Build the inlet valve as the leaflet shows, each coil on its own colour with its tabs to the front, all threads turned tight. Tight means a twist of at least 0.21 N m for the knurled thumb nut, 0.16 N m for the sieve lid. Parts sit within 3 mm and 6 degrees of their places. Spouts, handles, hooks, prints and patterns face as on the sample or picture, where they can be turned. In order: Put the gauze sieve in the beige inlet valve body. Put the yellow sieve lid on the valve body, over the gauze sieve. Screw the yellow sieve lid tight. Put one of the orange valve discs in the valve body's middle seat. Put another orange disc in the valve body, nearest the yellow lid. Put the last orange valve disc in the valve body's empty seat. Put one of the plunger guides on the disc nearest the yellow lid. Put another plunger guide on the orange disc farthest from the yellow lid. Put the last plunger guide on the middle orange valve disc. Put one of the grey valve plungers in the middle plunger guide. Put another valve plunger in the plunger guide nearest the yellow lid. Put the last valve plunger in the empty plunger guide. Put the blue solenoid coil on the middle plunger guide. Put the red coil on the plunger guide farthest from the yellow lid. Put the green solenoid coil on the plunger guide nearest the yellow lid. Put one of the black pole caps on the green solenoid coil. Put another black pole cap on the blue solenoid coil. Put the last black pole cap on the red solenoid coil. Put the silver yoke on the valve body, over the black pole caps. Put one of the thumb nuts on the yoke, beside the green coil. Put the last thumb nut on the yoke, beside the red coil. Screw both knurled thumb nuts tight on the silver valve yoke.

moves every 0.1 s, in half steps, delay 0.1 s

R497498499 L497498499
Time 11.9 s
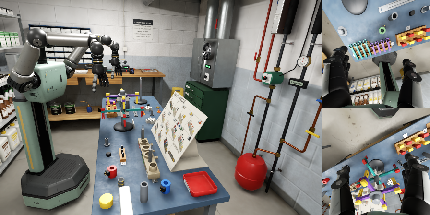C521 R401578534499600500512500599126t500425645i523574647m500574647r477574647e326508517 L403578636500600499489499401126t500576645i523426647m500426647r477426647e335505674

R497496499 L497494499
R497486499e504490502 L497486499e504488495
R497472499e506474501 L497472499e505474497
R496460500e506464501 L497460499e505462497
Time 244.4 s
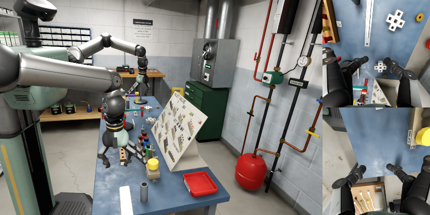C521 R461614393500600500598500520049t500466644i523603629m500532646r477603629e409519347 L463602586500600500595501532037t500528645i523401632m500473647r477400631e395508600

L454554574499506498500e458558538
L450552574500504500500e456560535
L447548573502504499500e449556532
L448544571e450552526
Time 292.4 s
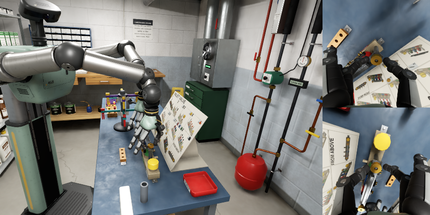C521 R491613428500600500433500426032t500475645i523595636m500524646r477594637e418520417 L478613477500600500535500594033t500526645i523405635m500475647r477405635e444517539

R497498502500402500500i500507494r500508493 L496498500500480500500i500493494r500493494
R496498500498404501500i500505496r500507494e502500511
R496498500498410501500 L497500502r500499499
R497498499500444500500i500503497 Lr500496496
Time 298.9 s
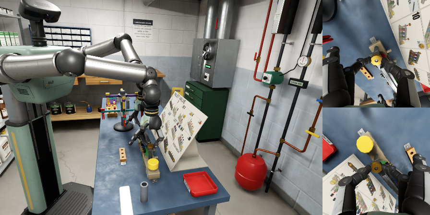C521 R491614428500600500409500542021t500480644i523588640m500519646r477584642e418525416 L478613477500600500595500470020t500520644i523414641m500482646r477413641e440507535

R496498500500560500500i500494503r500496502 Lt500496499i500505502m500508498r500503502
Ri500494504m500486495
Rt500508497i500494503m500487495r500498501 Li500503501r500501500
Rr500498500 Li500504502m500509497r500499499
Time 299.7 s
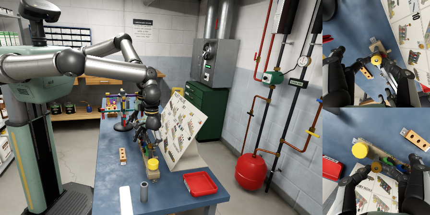C521 R491614428500600500423500564023t500479645i523583643m500520646r477580644e418525416 L478613477500600500596500473024t500522644i523421644m500480647r477414642e440507535

R496498500500468500500t500499500 L498500501500470500500t500501500m500499500
R496498500500442500500t500499500m500501500 L498498501499442498500t500501500
R496500500500416500500t500497500m500502500 L497498502499416498500t500503500m500498500
R496498500498406501500t500496500m500503500 L497500502500406500500t500504499m500498499
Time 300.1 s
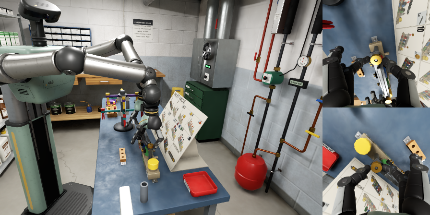C521 R491614428500600500406500535027t500477645i523583643m500522647r477580644e418523416 L478613477500600500600500505027t500523644i523419644m500478647r477415643e441509537

R496498500498404501500t500497500i500501499r500501499 L497500499502404499500t500503500
R496498500500404500500i500509494r500512493e502500511 L497498499502404499500t500501500i500489494m500498500r500492494e508524497
R496498500500402500500i500514491r500514492 L496498500500402500500i500486492
R496500500498404501500i500515489r500513491e504508510 L497498499500404500500t500500501i500487491r500486490e503514498
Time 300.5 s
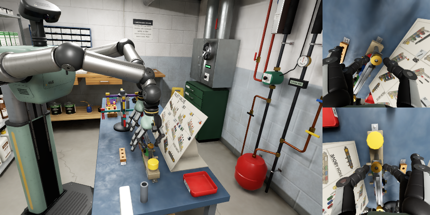C521 R491613428500600500407500464032t500474645i523587641m500524647r477586641e417520416 L478613477500600500571500570031t500526644i523414641m500477646r477413641e443515538

R496498500498404501500i500510492r500511492e505514508 L497498502500410500500i500488491m500499500r500488491e501506494
R497498502500404500500r500509493e504512507 L498496501501444497500i500491493r500491493
R496498500500402500500r500507494e504506510 Lr500496496
R496498500500404500500 L498500501500498500500i500497497r500497497
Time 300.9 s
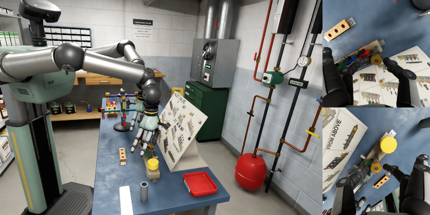C521 R491614428500600500463500407032t500474645i523596635m500524647r477601630e417520416 L478613477500600500526500597032t500526645i523399630m500476646r477400632e444517539

R496498500500410500500i500505496 L498498501i500499499r500496497
R497498499497444499500r500504496
Rr500504496 Lr500497497
R497498502500498500500i500504496r500504496
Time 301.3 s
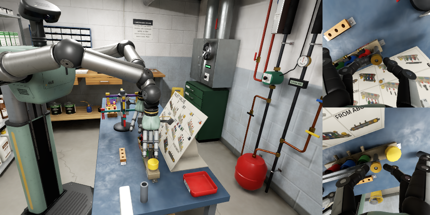C521 R491614428500600499506499400032t500474645i523600632m500524647r477599632e417517417 L478613477500600500526500597032t500526645i523397629m500476646r477398629e444517539

Ri500503497
Rt500501500m500498500 Lt500498500m500501500
Rt500505500m500495500 Lt500495500m500505500
R497498499500502500500 L497498502500502500500t500495500
R497498499500506500500m500496500 L497498502500506500500t500496500m500505500
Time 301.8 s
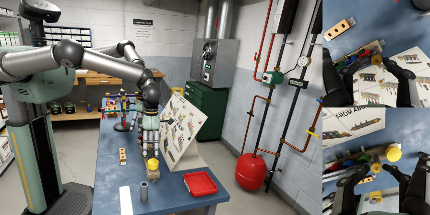C521 R491613429500600500506500400028t500476645i523599632m500522647r477598633e417517417 L478613477500600500526500596028t500523645i523397629m500478647r477397629e444517539

R496498500502516499500t500506498i500502498m500490497r500503497 L498500501500516500500t500496499m500504499r500501501
R496500500502550499500t500513496i500499501m500480492r500501500 L497500499500550500500t500492497i500505504m500512496r500505504
R497500499500582500500t500516494i500496503m500475489r500497502e510536505 L497498499500584500500t500487495i500506505m500518492r500506505e491480486
R497498502500598500500t500514495i500494505m500479491r500495504 L497498502500600500500t500489496i500506505m500516494r500506505
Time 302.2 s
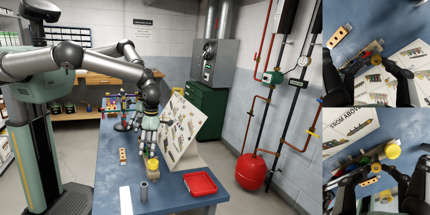C521 R491614428500600500479500402021t500480644i523598633m500518646r477598633e417518416 L478613477500600500552500585022t500521645i523400631m500482646r477400631e443516539

R496498500502600499500t500513495i500494505m500480492r500494505 L497498502500600500500t500488496i500506505m500516494r500506505
R496498500502598499500t500511496i500493505m500482493r500493505 L498498501499600503500i500506505r500506505
R496498500500600500500i500496503m500483494e506520513 L498498501499602503500i500507505r500507505e489476479
R496498500500600500500t500510497i500498501m500484494e505508516 L497498502500602500500i500507504r500507504e492484484
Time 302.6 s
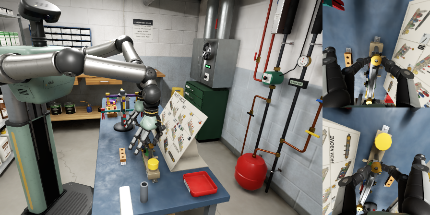C521 R491614428500600500413500451020t500480644i523589640m500518646r477590639e418525416 L478613477499600500599501516020t500520644i523407637m500482646r477408637e441509536

R496498500500600500500t500509497r500496502e503504512 L497498502500596500500t500489497i500505503m500515495r500507504e499498494
R496498500502598499500m500485495r500496502 L497498502500558500500t500490497i500506504r500507504
R497498502502600499500i500497502m500486495r500496502e504508510 Li500507504m500514495r500507504
R496498500500600500500t500508497i500495503r500495502e502502511 L498498501500502500500t500491497i500505503m500513496r500507503
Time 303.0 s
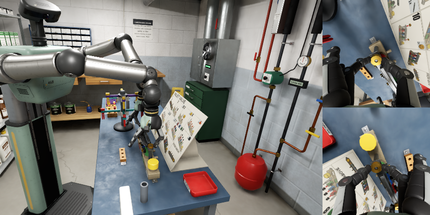C521 R491614428500600500403500525021t500480644i523589640m500518646r477585642e418525416 L478613477500600500595500470021t500520645i523415642m500482646r477416642e440507535

R496498500500594500500r500495502 Lt500492497i500502501m500511496
R497500502500558500500i500498501m500487496r500495502e503508508 Li500502501m500510497r500504502
R496500500500520500500i500498501r500496502 Lt500493498r500502501
R496498500 Lm500509497
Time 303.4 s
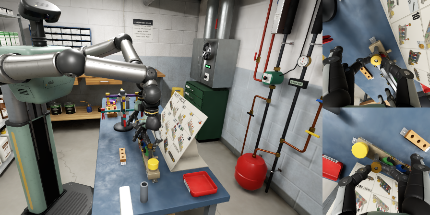C521 R491614428500600500424500565021t500480644i523584643m500519646r477580644e418525416 L478613477500600500596500470021t500520645i523418644m500481646r477422645e440508535

Lt500494498
Rt500506498m500490497 Lt500495499m500507498
Rt500502499m500497499r500501500 L497498502500498500500t500498499m500502499
R496498500499494498500t500499500i500501500m500501500 L497498502500494500500t500501500m500499500
R497498502499484498500 L498498501500484500500
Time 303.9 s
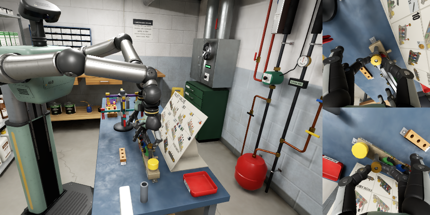C521 R491614428500600500423500564022t500479644i523583643m500519646r477579645e418525416 L478613477500600500596500472023t500521645i523419644m500481646r477422645e440508535

R496498500500470500500t500499500 L498498501500470500500t500501500m500499500
R496500500500442500500t500499500i500500499m500501500 L497498502499442498500m500499500
R497500502500416500500t500497500i500499500m500503500 L496498500499416498500t500503500m500497500
R496498500498404501500t500496500m500503500 L497498499500406500500t500504500m500496500
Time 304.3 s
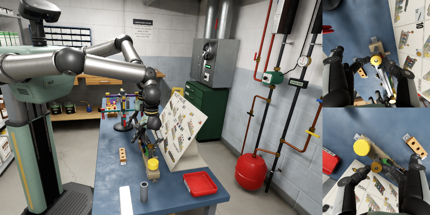C521 R491614428500600500410500543025t500478645i523585643m500521647r477579645e418523416 L478613477500600500600500497025t500522645i523419644m500479647r477422645e441510537

R496496500498404501500t500496500i500499500 L498500501502406499500t500504500m500497500
R496498500500404500500t500498500i500509495m500502500r500510494e502498511 L498498501502404499500i500494496m500499500r500493496
R497498499500404500500i500516490r500513492e503510505 L496498500500404500500t500501500i500488492r500486492
R497500499500404500500i500517489r500514492e503512505 L497498499499404498500i500486492r500486492e502510496
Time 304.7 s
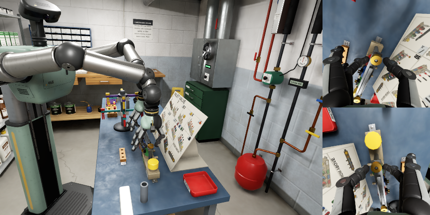C521 R491613429500600500404500472032t500474645i523579646m500524647r477581644e417520417 L478613477500600500577500564033t500526645i523418644m500476647r477421645e443516539

R496500500500402500500i500517488r500515490e504506510 L498498501501408497500i500487491r500483489
R496498500500404500500i500510492r500511492e504506510 L497498499500444500500i500490493r500487491
R496496500499404498500i500507494e504508507 L498498501500482500500i500492494
R497498502497404499500i500504496r500504497 L497498502500498500500r500495496
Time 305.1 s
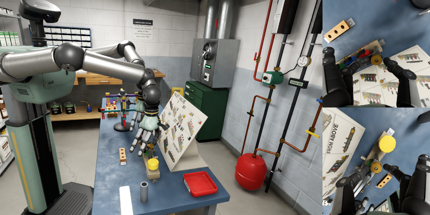C521 R491614428500600500448500415033t500474645i523598633m500525647r477599633e417520417 L478613477500600500527500596033t500526645i523403634m500476647r477402633e444518539

R496500500498412501500e504508510 Li500498498
R496498500500446500500i500502498
R496498500500480500500r500502498 L498500501i500498498
R496498500
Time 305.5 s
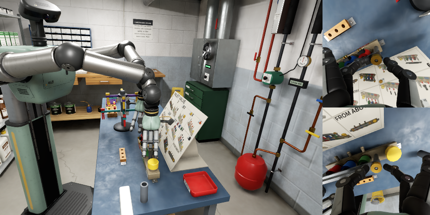C521 R491614428500600500505500400033t500474645i523602630m500525647r477601631e417520416 L478613477500600500526500596033t500526645i523399631m500476647r477397629e444518539

hold
Rt500501500m500498500r500502498 Lt500497500i500498498m500502500
R496498500500502500500t500504500m500495500 Lt500494500m500505500
R496500500500504500500m500495500 L497498499500502500500
R497500499500506500500t500504500m500495500 L497498499500506500500t500496499m500504499
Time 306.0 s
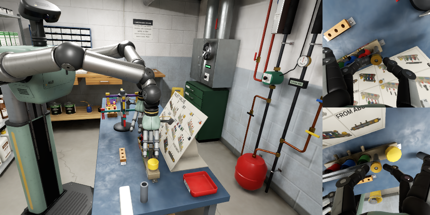C521 R491614428500600500506500400028t500476645i523603629m500522647r477600631e417520417 L478613477500600500527500596027t500523645i523400632m500478647r477397629e444518539

R497498499500516500500t500502500m500496499r500502498 L498498501500516500500t500488496i500499499m500516494r500503502
R496498500502550499500t500509497i500496503m500485494r500500499 L498498501500550500500t500487495i500503503m500519493r500506505
R497498502502582499500t500516494i500494505m500476489r500497503 L497498499500584500500i500506505m500517494r500506505e491478486
R496498500500598500500t500516494i500494505m500475489r500494504 L497498499500600500500i500507505r500506505
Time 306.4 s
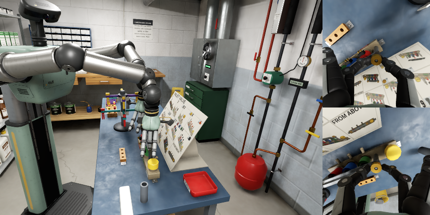C521 R491614428500600500479500402022t500479644i523601630m500518646r477598633e418522416 L478613477500600500552500586021t500520644i523402634m500482646r477401632e443515538

R494498501500600500500i500494505m500477490r500494504 L497498502500602500500i500507505m500515494r500506505
R497498502502602499500t500514495i500494505m500478491r500494504e504516507 L497498502498602501500t500490496r500507505
R497498502502598499500t500513495i500493505m500479491r500493504 L498498501498600501500i500506504m500515495r500507505
R496496500500600500500t500512496i500493504m500480492r500493504e503504512 L498498501500602500500
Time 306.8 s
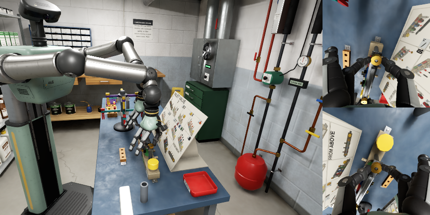C521 R491614428500600500423500436020t500480644i523595635m500518646r477592637e418525416 L478613477500600500594500535021t500520644i523409639m500482646r477407637e442511537

R496498500500600500500t500511496i500493504r500493504 L498498501500594500500r500505503e493490485
R497498502499600498500i500493504m500481493r500493504e503506508 L498498501500560500500
R497498502502600499500t500511496i500493504m500482493r500493504e503504508
R497498502502600499500t500510496i500493504r500494503e503502512 Li500501500r500503502
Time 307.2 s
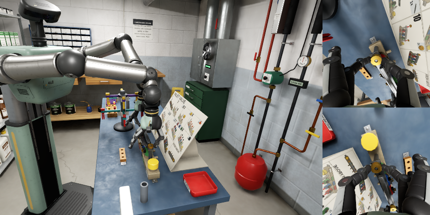C521 R491614428500600500401500516021t500480644i523585641m500518646r477583643e418525416 L478613477500600500596500470021t500520644i523414642m500482646r477414642e440507535

R497498502500594500500t500510497i500493503m500483494
R497498502500558500500r500497501 L497498502500500500500t500491497i500501501
Li500504502r500500499
R496498500499502498500t500509497 Li500503501r500499499
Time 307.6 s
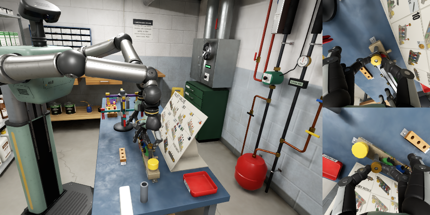C521 R491614428500600500423500564021t500480644i523578645m500518646r477578645e419526416 L478613477500600500596500470021t500520644i523415642m500482646r477416643e440507535

Rm500484494 L498498501i500499499m500514495r500500499
Rt500508497m500485495 Li500501500r500503502
Rt500506498m500489496 Lt500493498i500502501m500511496r500503501
R498498501500498500500t500502499m500496499 L498498501500498500500t500498499i500502501m500504499r500500501
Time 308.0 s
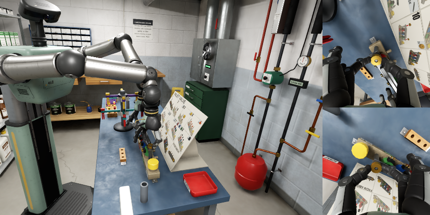C521 R491614428500600500424500565021t500480644i523577645m500518646r477577645e418526416 L478613477500600500596500470021t500520644i523418643m500482646r477418644e440507535

R498498501500494500500t500499500m500501500 L498498501500494500500t500501500m500499500r500498499
R497498502500484500500 L498498501500484500500
R497498502500468500500t500499500 L498498501500470500500t500501500r500497498
R496498500500442500500t500499500m500500499 L498498501499442498500t500501500m500499500r500498499
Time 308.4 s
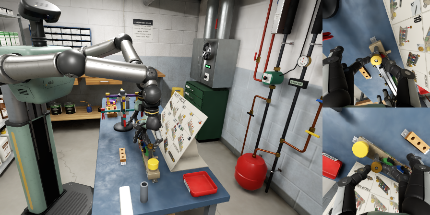C521 R491614429500600500416500554024t500478644i523577645m500521647r477577645e419525416 L478613477500600500599500483024t500522645i523418644m500480646r477419645e440509536

R496498500500416500500t500496500i500502499m500503500r500502499 L496500500501416497500t500503500m500498500r500498498
R496498500500406500500m500504500 L496500500502406499500t500504500m500497500r500498498
R496498500499406498500 L497498499500404500500r500496497
R494498499499404498500t500499500i500505498r500505498 L498498501499402498500i500496498r500495497
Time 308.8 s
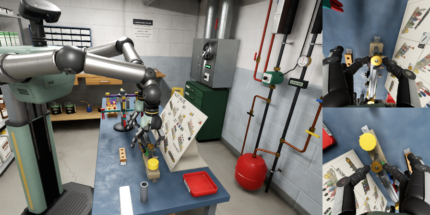C521 R491614429500600500400500499030t500476644i523579644m500523646r477578645e418523416 L478613477500600500592500540029t500525645i523418644m500477646r477417643e442513537

R496498500498404501500t500499500i500514493r500512493e502500511 L497498502500404500500i500488493r500489493e507522500
R497498502498402501500i500516490r500514492e506512513 L497498502500404500500i500487492r500488492e501506494
R496500500500404500500i500515490r500513492e505512508 L497498499502412499500i500485490m500499500r500489492
R496500500500404500500i500511491r500511493e503510505 L497498499502444499500r500491493
